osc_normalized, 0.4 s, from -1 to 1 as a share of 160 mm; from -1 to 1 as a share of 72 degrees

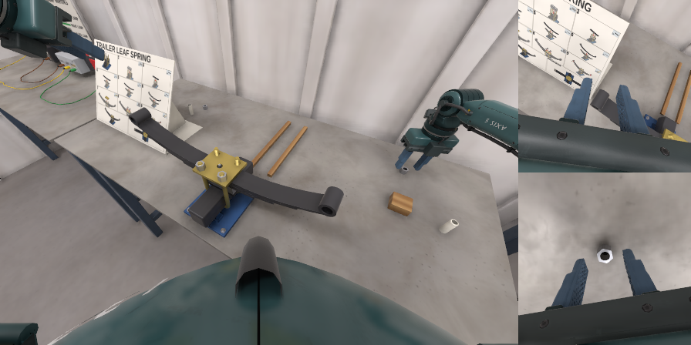R 540 -467 36, 0 1 -100, -11 -99 -1, 46. L 544 334 351, 74 -14 -66, -18 -98 0, 32. Base. Head 0 48. Camera 108 0 483, 67 0 -74, 0 -100 0

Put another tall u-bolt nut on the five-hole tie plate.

[-0.002, -0.001, -0.117, 0.000, 0.000, 0.000, 0.17, 0.000, 0.000, 0.000, 0.000, 0.000, 0.000, 0.41, 0.000, 0.000, 0.000, 0.000, 0.000]
